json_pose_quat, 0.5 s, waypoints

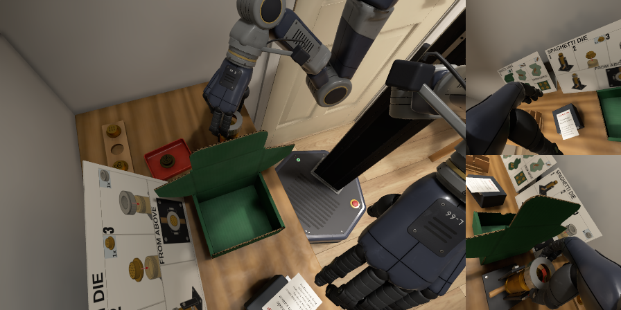R 394 -301 227, 1 -1 -100, 98 22 0, 51, tips 15 14 124, 24 80 125, 6 80 126, -10 43 55, -22 42 51. L 503 3 387, 0 0 -100, -100 0 0, 96, tips 15 12 123, 21 -106 124, 4 -106 125, -13 -107 122, -28 -104 102. Base. Camera 641 -93 716, -35 -27 -90, -68 74 4
{"right": {"position": [0.394, -0.301, 0.227], "rotation": [0.005, 0.626, 0.780, -0.002], "gripper": 0.051, "thumb": [0.015, 0.014, 0.124], "index": [0.024, 0.080, 0.125], "middle": [0.006, 0.080, 0.126], "ring": [-0.010, 0.043, 0.055], "little": [-0.022, 0.042, 0.051]}, "left": {"position": [0.503, 0.003, 0.387], "rotation": [0.000, -0.707, 0.707, 0.002], "gripper": 0.096, "thumb": [0.015, 0.012, 0.123], "index": [0.021, -0.106, 0.124], "middle": [0.004, -0.106, 0.125], "ring": [-0.013, -0.107, 0.122], "little": [-0.028, -0.104, 0.102]}, "base": [0.000, 0.000, 0.000]}

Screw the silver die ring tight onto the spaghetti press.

{"right": {"position": [0.395, -0.301, 0.203], "rotation": [0.007, 0.666, 0.746, 0.000], "gripper": 0.036, "thumb": [0.017, 0.044, 0.118], "index": [0.022, 0.065, 0.123], "middle": [0.006, 0.065, 0.122], "little": [-0.022, 0.041, 0.051]}}
